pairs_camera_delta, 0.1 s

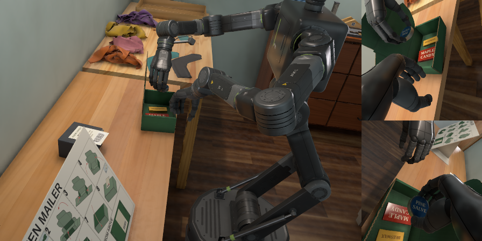R -71 -141 1364, -13 84 53, -7 52 -85, 43, tips 15 18 124, 21 76 125, 4 77 125, -12 70 122, -28 72 109. L 16 -23 1259, -17 84 51, 59 50 -63, 38, tips 15 -20 124, 21 -73 125, 4 -74 125, -13 -74 122, -27 -75 109. Base. Camera 1580, 13 -84 -53

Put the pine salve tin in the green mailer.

R: position x=-10 y=+36 z=+13 rotation rx=+0.4 ry=-1.2 rz=-0.6 grip=-15 thumb thumb_x=+2 thumb_y=+27 thumb_z=-7 index index_x=-1 index_y=-19 index_z=-4 middle middle_x=+1 middle_y=-9 middle_z=-2 ring ring_x=+0 ring_y=+0 ring_z=+0 little little_x=+0 little_y=+0 little_z=+0 | L: position x=+16 y=+16 z=-29 rotation rx=+1.5 ry=-2.6 rz=-4.0 grip=+1 thumb thumb_x=+0 thumb_y=+0 thumb_z=+0 index index_x=+0 index_y=+0 index_z=+0 middle middle_x=+0 middle_y=+0 middle_z=+0 little little_x=+0 little_y=+0 little_z=+0
